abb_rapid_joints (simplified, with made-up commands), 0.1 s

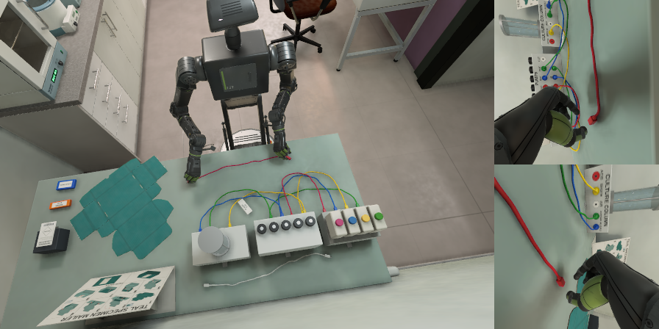R joints -11 27 -12 124 -19 -71 -3, 403 -345 44, 17 -67 -72, 97 24 0, 14, tips 15 27 125, 15 67 125, 6 43 74, -10 41 66, -22 39 60. L joints -23 13 -22 133 -27 -60 -24, 354 199 42, 43 57 -70, -79 61 1, 14, tips 15 -26 125, 15 -68 126, 6 -43 74, -10 -40 66, -21 -39 60. Torso joints 461. Base. Camera 904 -14 1175, -42 -1 -91, 13 99 -7
T_ROB_R: MoveAbsJ [-10.6,27.3,-11.7,123.6,-19.4,-71.2,-2.8], v10, fine, tool0;
T_ROB_R: g_MoveTo 13.6;
T_ROB_R: Set_thumb [14.6,26.6,124.7];
T_ROB_R: Set_index [14.8,67.0,125.4];
T_ROB_R: Set_middle [6.1,43.4,73.8];
T_ROB_R: Set_ring [-9.8,40.5,66.1];
T_ROB_R: Set_little [-21.5,39.5,59.6];
T_ROB_L: MoveAbsJ [-22.9,12.9,-21.6,132.8,-27.2,-59.8,-24.1], v10, fine, tool0;
T_ROB_L: g_MoveTo 14.0;
T_ROB_L: Set_thumb [15.4,-26.5,124.6];
T_ROB_L: Set_index [14.9,-67.7,125.9];
T_ROB_L: Set_middle [6.1,-43.1,73.8];
T_ROB_L: Set_ring [-9.7,-40.1,65.7];
T_ROB_L: Set_little [-21.4,-38.6,59.7];
Set_torso [460.9];
Set_base [0.0,0.0,0.0];

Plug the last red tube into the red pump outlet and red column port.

T_ROB_R: MoveAbsJ [-11.6,26.6,-12.4,121.9,-21.2,-68.9,-1.5], v80, fine, tool0;
T_ROB_R: g_MoveTo 13.3;
T_ROB_R: Set_thumb [14.6,26.8,124.6];
T_ROB_R: Set_index [14.7,67.1,125.5];
T_ROB_R: Set_middle [6.1,43.4,73.9];
T_ROB_R: Set_ring [-9.9,40.5,66.2];
T_ROB_R: Set_little [-20.9,39.6,59.0];
T_ROB_L: MoveAbsJ [-23.7,13.5,-20.8,130.9,-26.9,-57.1,-22.7], v80, fine, tool0;
T_ROB_L: g_MoveTo 13.8;
T_ROB_L: Set_index [14.7,-67.3,125.8];
T_ROB_L: Set_middle [5.7,-43.5,73.7];
T_ROB_L: Set_ring [-9.8,-40.3,65.1];
T_ROB_L: Set_little [-21.2,-38.6,59.8];
Set_base [0.0,0.1,0.0];
